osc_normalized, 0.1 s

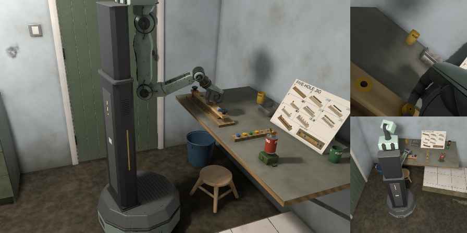R 459 -194 75, 3 -1 -100, 98 -19 3, 7, tips 23 37 128, 24 72 130, 8 54 76, -14 52 68. Base. Camera -721 -1588 854, 48 76 -43, 85 -53 2

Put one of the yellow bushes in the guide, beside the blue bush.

[0.000, 0.000, -0.010, -0.012, -0.004, 0.001, 1.00, 0.000, 0.000, 0.000, 0.000, 0.000, 0.000, 0.000, 0.000, 0.000, 0.000, 0.000, 0.000, 0.000, 0.000, 0.000]
